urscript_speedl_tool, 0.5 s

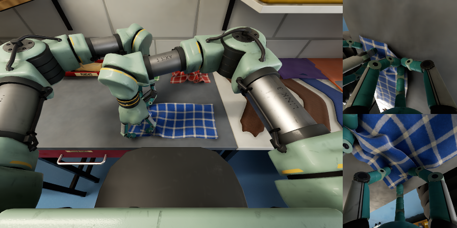R -118 412 253, 0 100 0, 35 0 -94, 45, tips 0 -32 147, 26 15 145, -26 15 146. L -115 402 369, -2 93 -37, -50 31 81, 1, tips 0 11 144, 7 -2 141, -8 -2 142. Base. Head 0 52. Camera 1207, 0 79 62, 100 0 0

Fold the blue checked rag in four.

speedl(in_tool([0.000, 0.000, 0.000, 0.00, 0.00, 0.00]), a=5) # right
rq_move(255) # right
set_thumb([0.000, 0.053, -0.017]) # right
set_index([-0.061, -0.038, -0.022]) # right
set_middle([0.058, -0.032, -0.024]) # right
speedl(in_tool([-0.001, 0.001, 0.000, 0.00, 0.00, 0.00]), a=5) # left
rq_move(227) # left
set_thumb([0.000, 0.000, 0.000]) # left
set_index([0.000, 0.000, 0.000]) # left
set_middle([0.000, 0.000, 0.000]) # left
set_base([0.000, 0.000, 0.000])
set_head([0.00, 0.00])
